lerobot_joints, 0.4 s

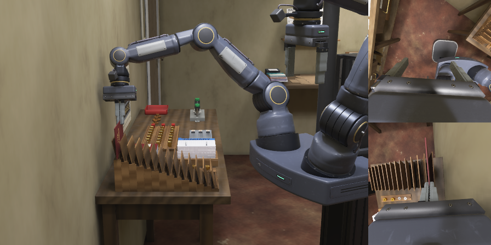R joints 3 44 -11 55 8 75 -80, 623 -268 222, 11 33 -94, 92 -39 -3, 2. L joints 19 -11 18 84 -17 105 -6, 303 327 443, 0 0 -100, 0 -100 0, 110. Torso joints 568. Base. Camera 981 1258 619, -35 -90 -25, -93 37 -1
{"right_j1.pos": 3.1, "right_j2.pos": 43.6, "right_j3.pos": -10.6, "right_j4.pos": 54.9, "right_j5.pos": 8.3, "right_j6.pos": 75.5, "right_j7.pos": -79.7, "right_grip.pos": 2, "left_j1.pos": 18.9, "left_j2.pos": -10.7, "left_j3.pos": 18.0, "left_j4.pos": 84.4, "left_j5.pos": -17.3, "left_j6.pos": 104.8, "left_j7.pos": -5.8, "left_grip.pos": 100, "t1.pos": 567.9, "forward.pos": 0.0, "left.pos": 0.0, "turn_left.pos": 0.0}

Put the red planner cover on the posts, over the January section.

{"right_j1.pos": 14.8, "right_j2.pos": 37.1, "right_j3.pos": -4.7, "right_j4.pos": 51.3, "right_j5.pos": 18.8, "right_j6.pos": 84.2, "right_j7.pos": -87.3, "right_grip.pos": 0, "left_j1.pos": 18.9, "left_j2.pos": -10.7, "left_j3.pos": 18.0, "left_j4.pos": 84.4, "left_j5.pos": -17.3, "left_j6.pos": 104.8, "left_j7.pos": -5.8, "left_grip.pos": 100, "t1.pos": 567.9, "forward.pos": 0.0, "left.pos": 0.0, "turn_left.pos": 0.0}
